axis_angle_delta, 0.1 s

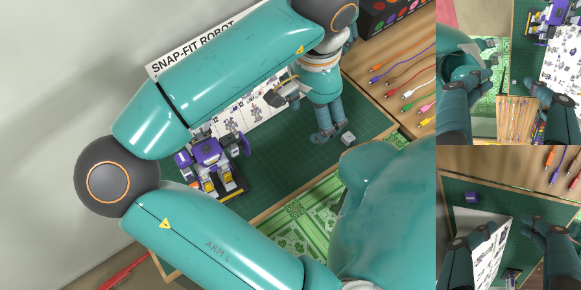R 451 -328 124, -3 12 -99, -100 -7 2, 40, tips 0 -29 145, 12 28 147, -12 28 146. L 268 22 368, -3 0 -100, 98 -21 -3, 52, tips 0 35 145, 12 -34 147, -12 -34 146. Base. Camera 92 311 898, 41 -25 -88, -69 -72 -12

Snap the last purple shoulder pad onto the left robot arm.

right position: 5.4 -1.1 -2.5; rotation: 0.08 0.11 -0.99 11.0; gripper: 4.0; thumb: 0.0 0.0 0.0; index: 0.0 0.0 0.0; middle: 0.0 0.0 0.0
left position: -0.1 1.6 2.5; rotation: 0.87 0.49 -0.10 0.3; gripper: 5.3; thumb: 0.0 0.0 0.0; index: 0.0 0.0 0.0; middle: 0.0 0.0 0.0
base: 0.0 0.0 0.0
